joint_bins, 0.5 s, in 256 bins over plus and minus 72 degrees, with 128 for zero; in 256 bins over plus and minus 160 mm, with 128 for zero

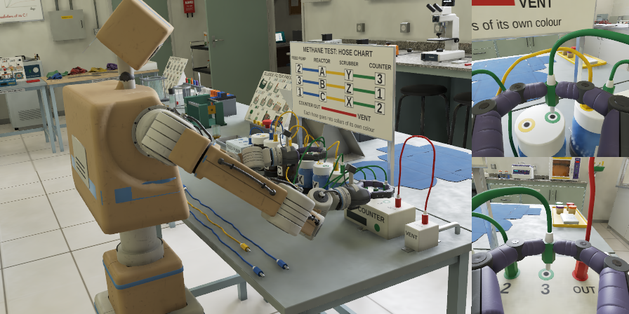R joints 53 29 -91 75 51 -34 147, 655 -243 125, 100 0 0, 0 -100 0, 7, tips 0 -13 130, 0 11 131. L joints 59 13 -91 72 38 -29 147, 647 34 163, 94 -35 0, -35 -94 0, 7, tips 0 13 130, 0 -11 131. Torso joints 443. Base. Camera -288 -1289 629, 41 87 -28, 90 -44 -7

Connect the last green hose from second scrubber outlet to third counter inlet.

128 127 129 126 127 129 129 0 128 128 128 128 128 128 128 127 129 125 127 129 129 0 128 128 128 128 128 128 128 128 128 128
